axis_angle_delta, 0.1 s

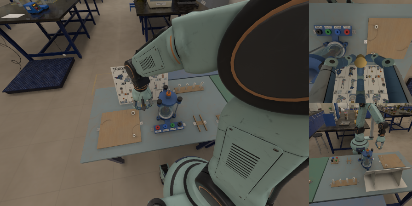R 364 208 233, 0 1 -100, 50 87 1, 26, tips 0 -21 146, 18 11 146, -19 11 146. Base. Camera 41 198 718, 56 -9 -82, -16 -99 0

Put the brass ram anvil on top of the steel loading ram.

position: 1.5 -4.0 3.0; rotation: -1.00 0.01 0.02 0.4; gripper: 1.2; thumb: 0.0 1.1 -0.5; index: -1.4 -1.0 -0.7; middle: 1.1 -0.6 -0.5
